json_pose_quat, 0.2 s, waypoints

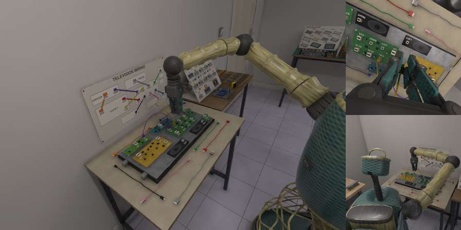R 748 -204 235, -2 0 -100, 31 95 0, 13. Base. Camera 584 549 718, 20 -81 -55, -98 -20 -7
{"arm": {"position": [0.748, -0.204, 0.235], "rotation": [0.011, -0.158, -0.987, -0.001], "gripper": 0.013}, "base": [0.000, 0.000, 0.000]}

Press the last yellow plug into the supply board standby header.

{"arm": {"position": [0.833, -0.172, 0.182], "rotation": [0.004, -0.217, -0.976, -0.001], "gripper": 0.007}}
